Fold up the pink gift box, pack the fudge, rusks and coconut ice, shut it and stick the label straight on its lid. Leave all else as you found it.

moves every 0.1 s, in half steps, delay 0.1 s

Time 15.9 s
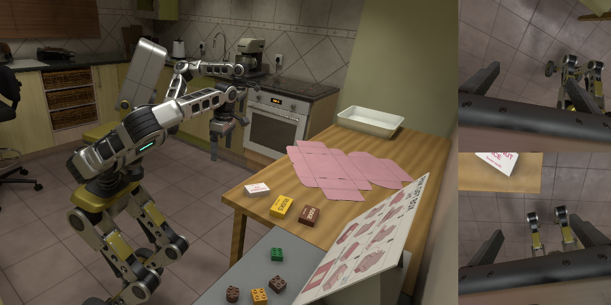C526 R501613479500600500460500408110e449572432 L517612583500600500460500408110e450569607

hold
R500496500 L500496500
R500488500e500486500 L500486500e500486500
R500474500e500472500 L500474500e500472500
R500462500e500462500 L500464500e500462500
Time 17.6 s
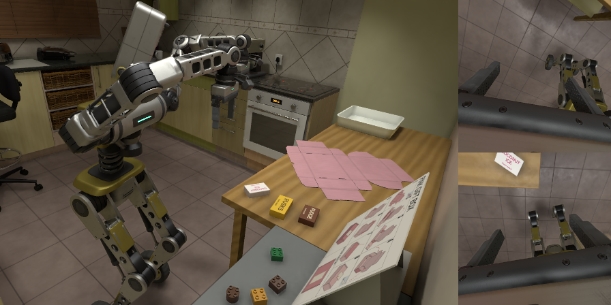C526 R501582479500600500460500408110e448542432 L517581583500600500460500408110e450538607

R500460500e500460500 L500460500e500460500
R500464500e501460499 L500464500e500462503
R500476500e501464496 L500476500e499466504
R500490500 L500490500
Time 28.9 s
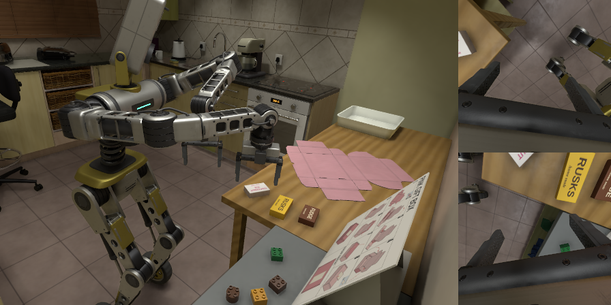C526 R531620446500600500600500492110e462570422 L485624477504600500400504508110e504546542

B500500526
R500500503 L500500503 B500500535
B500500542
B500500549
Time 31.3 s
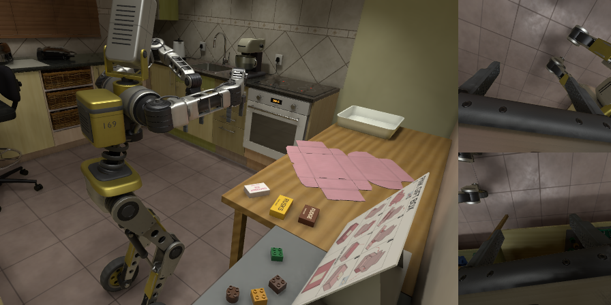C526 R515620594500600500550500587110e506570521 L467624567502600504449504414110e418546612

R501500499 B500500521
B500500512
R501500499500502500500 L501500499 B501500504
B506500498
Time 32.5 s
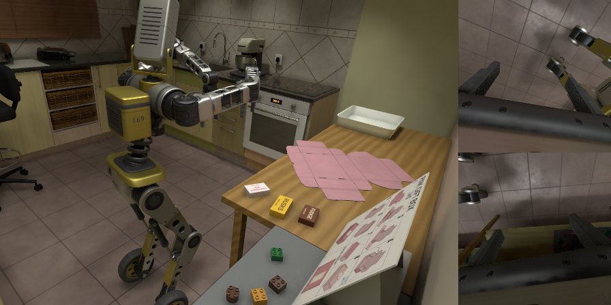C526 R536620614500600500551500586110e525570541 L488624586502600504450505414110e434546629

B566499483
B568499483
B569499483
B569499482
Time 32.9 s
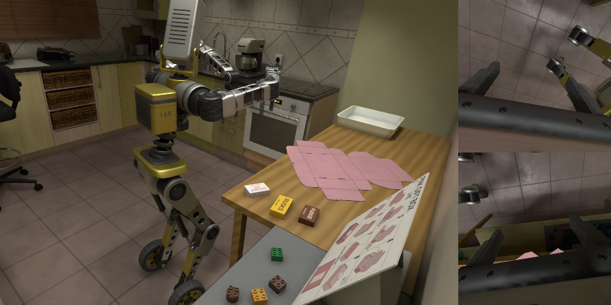C526 R566620628500600500555500583110e554570557 L517624604503600504445504417110e469546652

B567499482
B564499484
B561499485
B556499486
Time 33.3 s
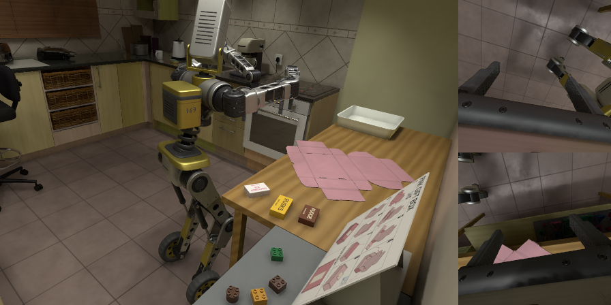C526 R590620638500600500559500581110e572570567 L540624616503600503441504419110e490546664

B550499487
B543500489
R499498499 B536500491
B528500493
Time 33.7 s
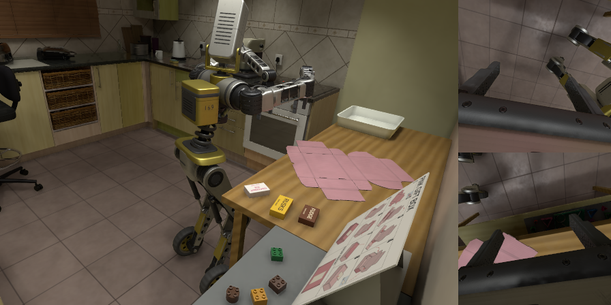C526 R610620646500600500562500578110e590570575 L559624625503600503438504422110e513546676

B520500495
B511500497
B503500497
B500500491
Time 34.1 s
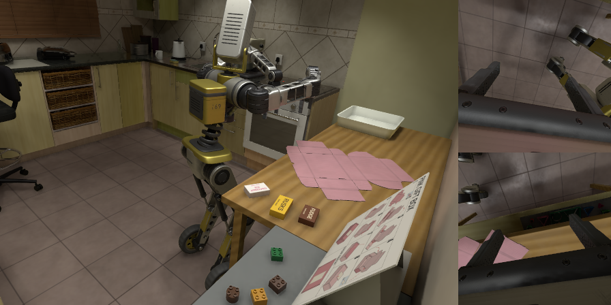C526 R618620648500600500563500577110e598570579 L566624628503600503437504422110e523546681

B502500481
L503500500 B504500470
R504502498 B506500460
B507499450
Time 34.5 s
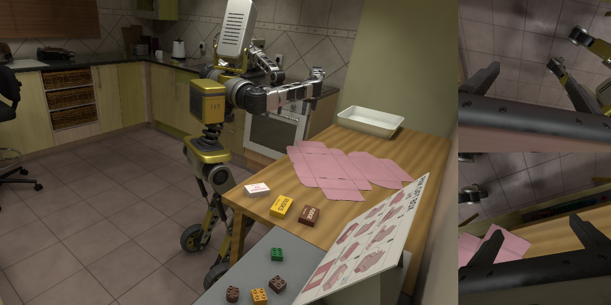C526 R623620640500600500568500573110e599570573 L570624624503600503432504427110e529546679

B507499442
R501500499 L501500499 B508500436
B509500430
R500500500 B509499426
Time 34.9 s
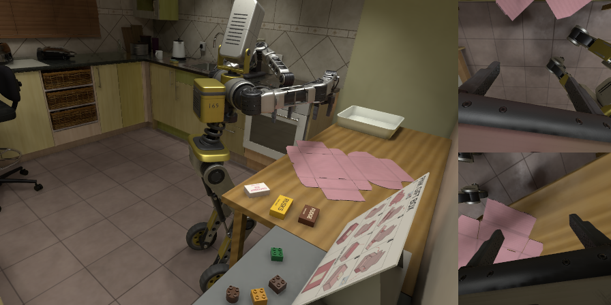C526 R635620617500600500580500559110e599570557 L580624611504600503420504440110e548546674

B510499423
L500500497 B510499421
B510500421
B509500423
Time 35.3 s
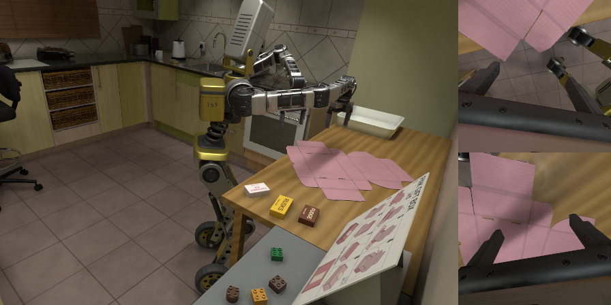C526 R644620585500600500592500539110e595570535 L589624592504600502408504461110e573546660

B509499427
B508499432
B508499437
B507500444
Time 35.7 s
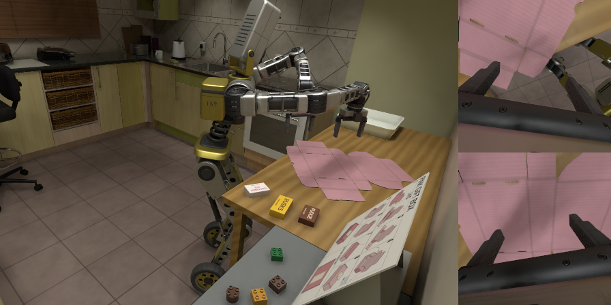C526 R645620554500600500598500518110e586570516 L593624572504600501402504482110e592546643

B506500453
L500500503 B504500462
R500500503 B503500472
B502500483
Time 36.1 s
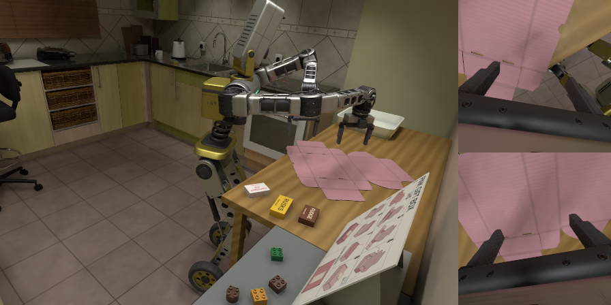C526 R642620535500600500600500504110e578570504 L593624561504600500400504496110e603546629

R502500504
hold
hold
hold
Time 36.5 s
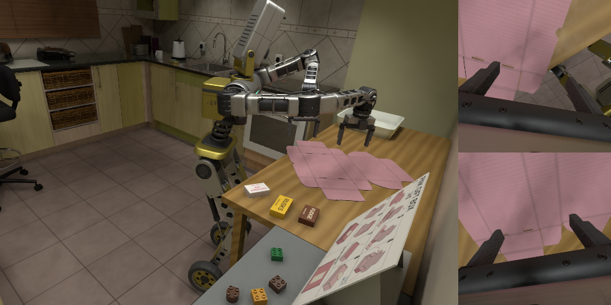C526 R642620533500600500600500502110e577570503 L593624559504600500400504497110e605546626

L500500500
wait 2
R497542497500502500489 L517548491500502503485
R493586493500502500480 L532596483500504506480
R492606490 L530612484502504507500e523568469
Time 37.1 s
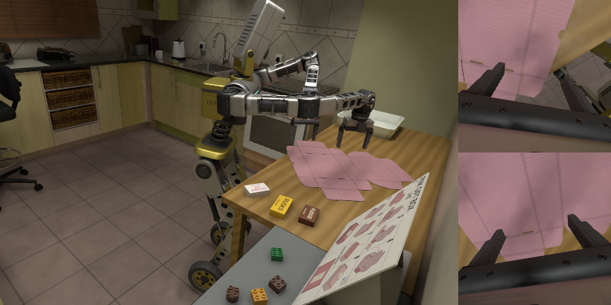C526 R641626533500600500600500502091e577572502 L596631558503600500400503498090e606549625

R493598493500502500500 L521600489499502504500e514554472
R494584497 L510574495e509542481
R496572499 L503550500500500500500
R499554499 L500526500
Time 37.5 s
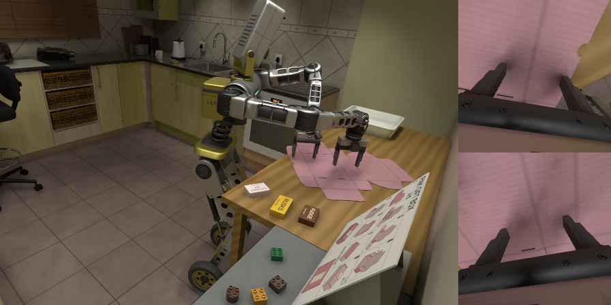C526 R640646532500600500600500501090e576583499 L600650556500600500400500500090e610561620

R500536500
R503520500
hold
hold
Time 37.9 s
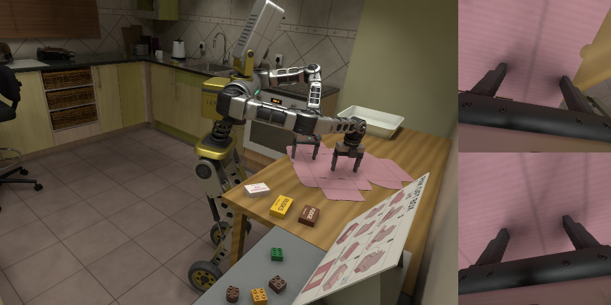C526 R640651532500600500600500501090e576587500 L600651556500600500400500500090e610563619

R498510496500510500500 L505512507500508500500
R497508492500518500500 L511512515500516500500
R494508489500520500500e498496487 L515512522501522501500
R491508489500520500500 L518512527503522500500
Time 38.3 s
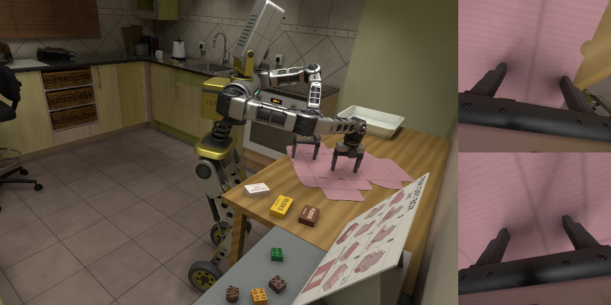C526 R639651531500600500600500492089e576587499 L600651557500600499400500507089e611563620

R490508491499520501500 L520512529503520500500
R490508491499520501500 L520512529503520500500
R488508492500520500500 L521512527503520500500
R490510491500520500500 L520510526503520500500
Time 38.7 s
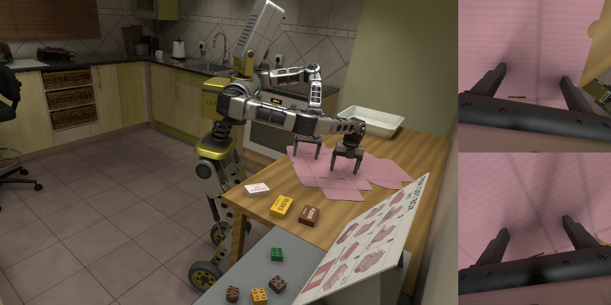C526 R638651529500600500597500478089e575586497 L603651560500600498403500522090e611563625

R493514496499512501500 L515498519503512500500
R496516499 L503486511
L472480498500500494500e492472488
R496518502 L446484491498500490500
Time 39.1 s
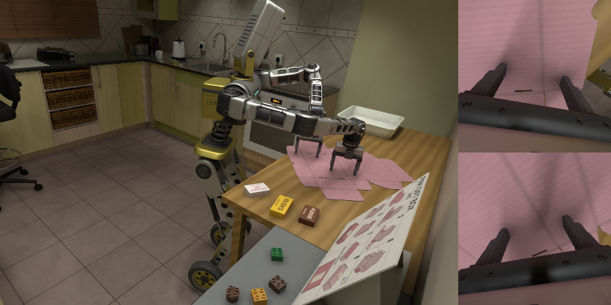C526 R637651528500600500596500471089e574586495 L604649563500600499404500529090e611563628

L457492493
hold
hold
hold
hold
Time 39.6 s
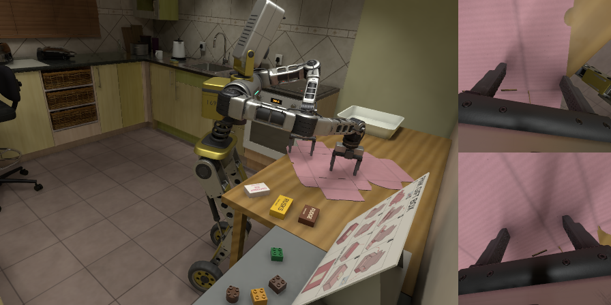C526 R637651528500600500596500471089e574586495 L597648562504600499405504530090e610559625

hold
L501502499
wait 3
R494498500 L497500497500492500500
R494482492500498500500 L491500495500484500500
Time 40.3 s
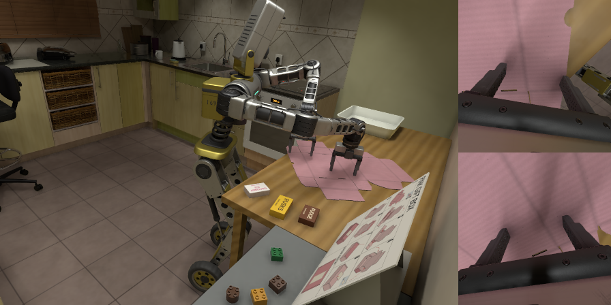C526 R637651528500600500596500471089e574586495 L597648562504600499404504529090e610559625

R491480451501490501500 L488500495500480500500
R486488406502480504500 L487500496500480500500
R482496383500476506500e465490441 L488502495500480500500
R482498380500474506500e467490448 L488502495500482500500
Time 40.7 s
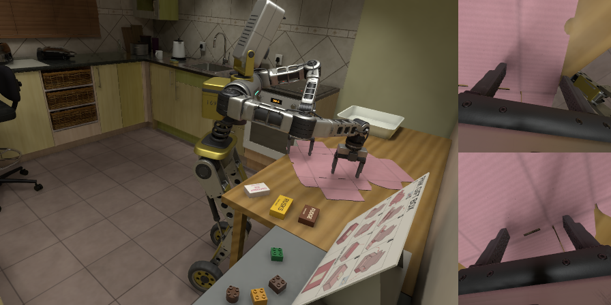C526 R635649514498600500598502481090e571585488 L595648561504600499401504514090e610559623

R481496382500474506500e468494455 L487500496500482500500
R481500390500476506500e473502464 L487502496500482500500
R488512433500484503500e485504481 L494516497500488500500
R492526476500496500500 L503526500500498500500
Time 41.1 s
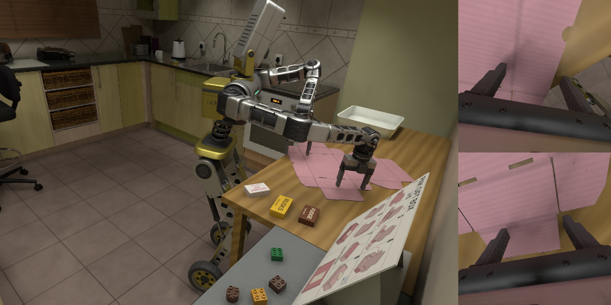C526 R631648490494600500600506498090e564584478 L592648560504600500400504501090e609558621

R477520498500508500500 L517520505500508500500
R458506502500516500500 L526506505500516500500
R453502503499520501500 L529504507501520499500
R461502505499520501500 L523504507501520499500
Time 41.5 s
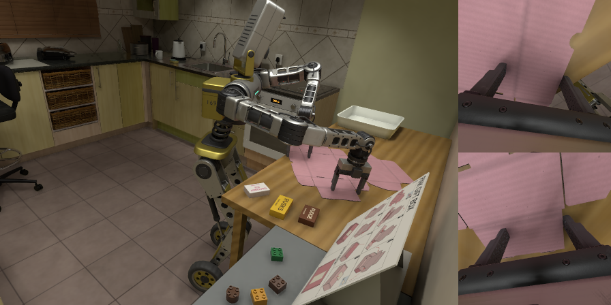C526 R624651489495600501600505492090e559585473 L595651561503600499400503508091e610561621

R466502507501518501500 L520504508500520497500
R465502509501518501500 L519502506500520497500
R466502510500520503500 L519504506500520497500
R469500510500518503500 L517504505500518497500
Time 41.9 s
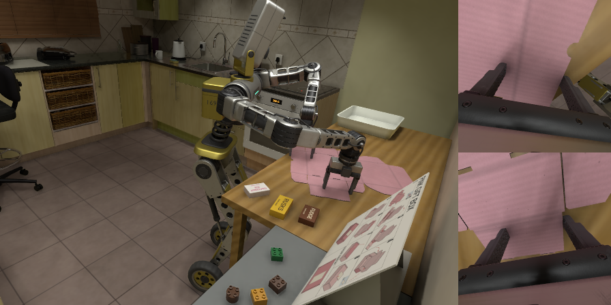C526 R617651490495600501597505477091e553585467 L598651562503600499403503522091e611562624

R482500508501510501500 L514504505500512497500
R500498506 L509502502500506497500
R518482519500500500500 L499502499
R533470535 L491500498e497490489
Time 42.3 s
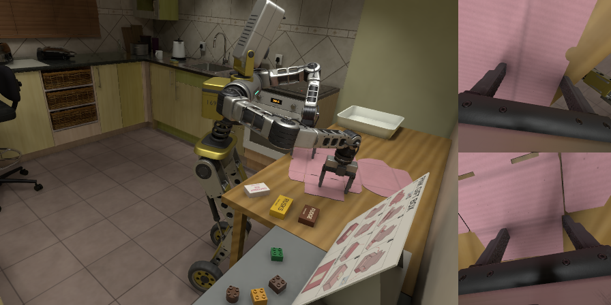C526 R615651492494600502595506470090e551585465 L599651562503600499404503529090e611562625

R541476553500500497500 L490500496
R543492566498500496500e549494545
R543500572e550496552
R544502573500500497500e549500556
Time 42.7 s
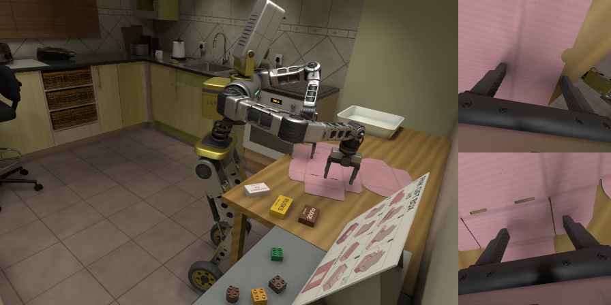C526 R623647504496600501595504470090e559583472 L598651562504600499405504530090e610561624

R541502573500500497500
R541504573498500496500
R543506572
R538512565500500497500
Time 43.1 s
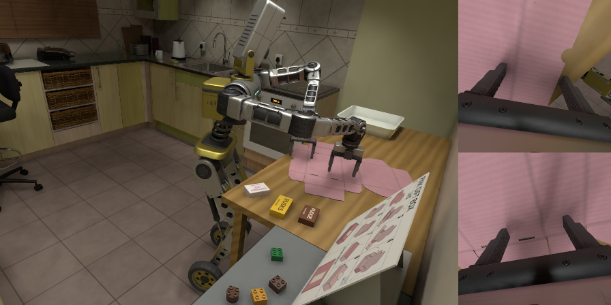C526 R633647521498600500595502470090e569584485 L598651562504600499405504530090e610561624

R524526541500500497500
R509536517500500497500
R503526503
hold
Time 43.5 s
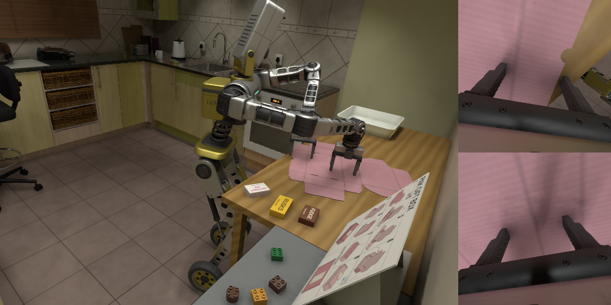C526 R637651528500600500595500470089e574587495 L598651562504600499405504530090e610561624

hold
hold
R500518500 L498502490
R500520500 L495504482
L506504481
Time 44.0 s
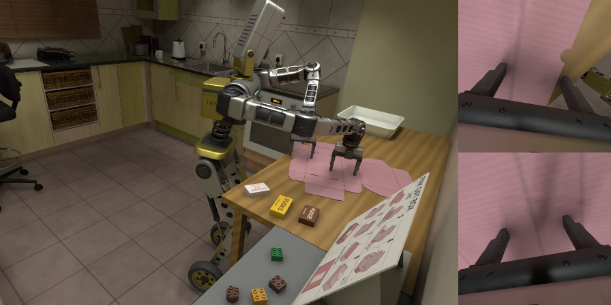C526 R637651528500600500595500470090e574587495 L598651561504600499405504530090e610561623

L522504485500500500500
L522504491
hold
L513500495500500500500
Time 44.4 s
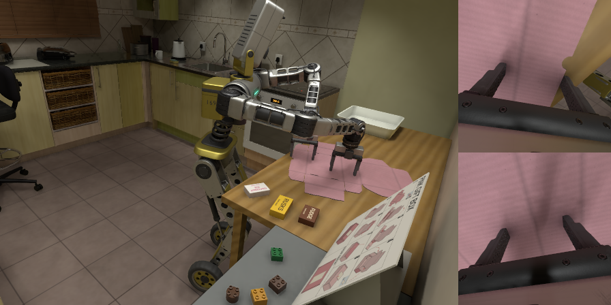C526 R637651528500600500595500470090e574587495 L599651559503600500405503530091e611562621

L513494495500500503500
L515488495500500506500
L515482495500498506500
L517482494502498507500
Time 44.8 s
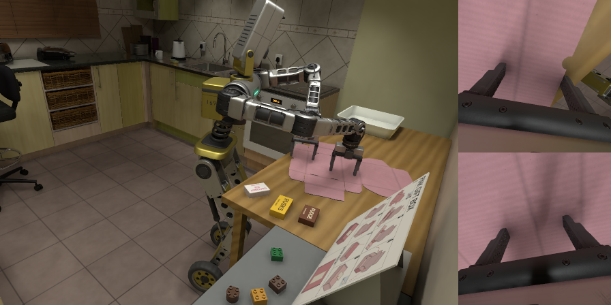C526 R637651528500600500595500470090e574587495 L599650559499600501405499531092e611563622

L517482494502498507500
L518482492500498508500
R497520500500498500500 L521480492500500508500
L522482491500500506500
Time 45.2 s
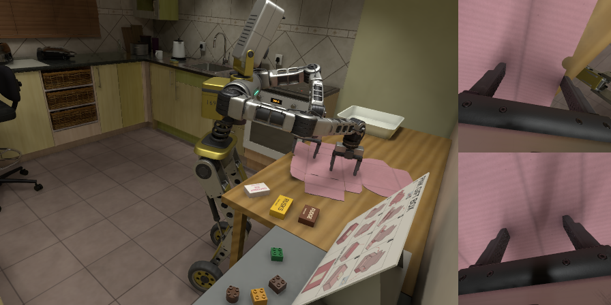C526 R637651528500600500595500470090e574587495 L600647559492600503405491530092e611564623

L525484490500498506500
L525484490502498507500
L522486491500498506500
L501492499499498499500e497486503
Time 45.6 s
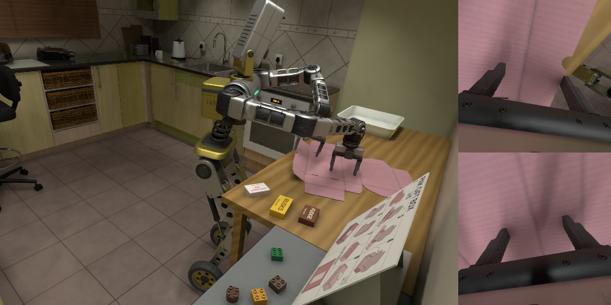C526 R637651528500600500595500470089e574587495 L603643558484599506406483530092e611565622

R497520500 L473500508497498492500
L472512510495500485500
L482526505493500480500
L487532505493500478500
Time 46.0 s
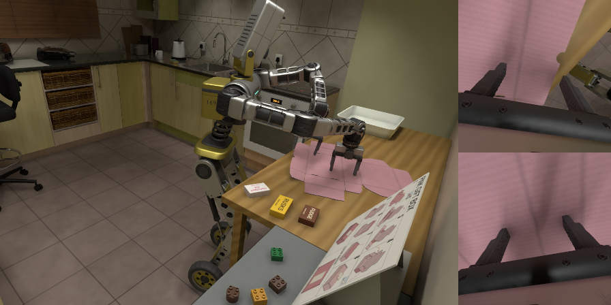C526 R637651528500600500595500470089e574587495 L599643559490599504405489530090e611562623

L489530503493500478500
L493520502495500487500
hold
L503502500500500500500
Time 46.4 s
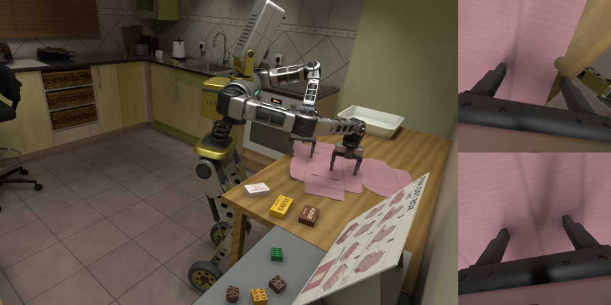C526 R637651528500600500595500470089e574587495 L596649559504600499405504530090e610560622

L503500500
L504502498
L514508497
L524512495499502499500
